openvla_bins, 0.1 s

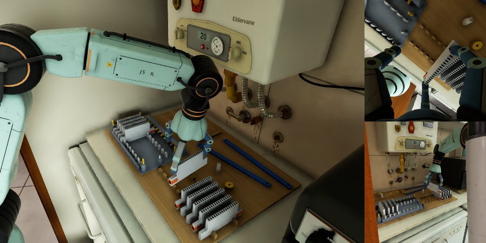R 1 86 700, -17 72 67, 64 60 -48, 112, tips 0 -63 146, 56 32 147, -56 33 146. Base. Camera 580, 1 -85 -53

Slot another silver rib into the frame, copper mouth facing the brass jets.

118 123 133 128 101 111 174 128 128 128 127 127 127 128 128 128 128 128 128
